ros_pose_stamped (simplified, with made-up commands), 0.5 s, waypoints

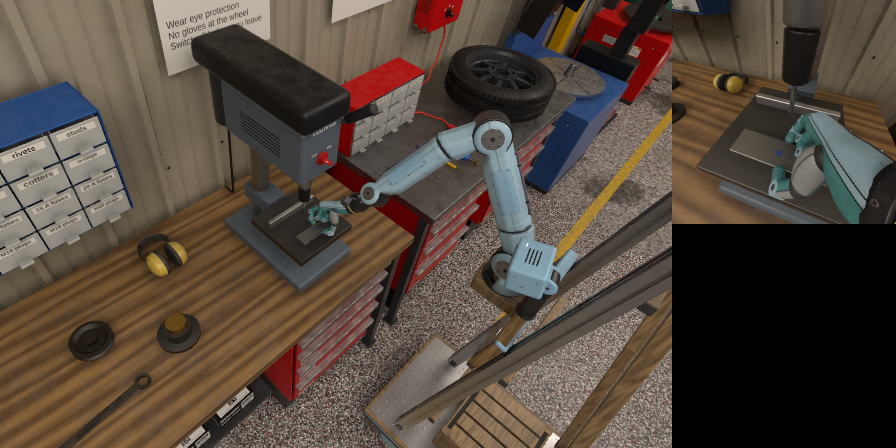R 749 274 181, 0 53 -85, 100 0 0, 24, tips 17 20 108, 16 73 108, 6 45 63, -11 43 56, -22 41 51. Camera 98 1005 1312, 41 -52 -75, -72 -69 9
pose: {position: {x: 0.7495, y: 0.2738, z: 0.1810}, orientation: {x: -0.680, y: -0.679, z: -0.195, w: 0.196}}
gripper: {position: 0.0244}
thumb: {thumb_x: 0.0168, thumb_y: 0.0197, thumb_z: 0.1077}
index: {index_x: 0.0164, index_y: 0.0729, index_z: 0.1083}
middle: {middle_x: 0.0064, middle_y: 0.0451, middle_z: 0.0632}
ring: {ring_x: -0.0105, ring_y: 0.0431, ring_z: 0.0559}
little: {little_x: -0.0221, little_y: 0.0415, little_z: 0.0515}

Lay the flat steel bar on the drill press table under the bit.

pose: {position: {x: 0.8005, y: 0.2730, z: 0.1716}, orientation: {x: -0.681, y: -0.681, z: -0.192, w: 0.190}}
gripper: {position: 0.0096}
thumb: {thumb_x: 0.0179, thumb_y: 0.0377, thumb_z: 0.1009}
index: {index_x: 0.0197, index_y: 0.0552, index_z: 0.1004}
middle: {middle_x: 0.0063, middle_y: 0.0450, middle_z: 0.0638}
ring: {ring_x: -0.0107, ring_y: 0.0433, ring_z: 0.0555}
little: {little_x: -0.0215, little_y: 0.0410, little_z: 0.0523}
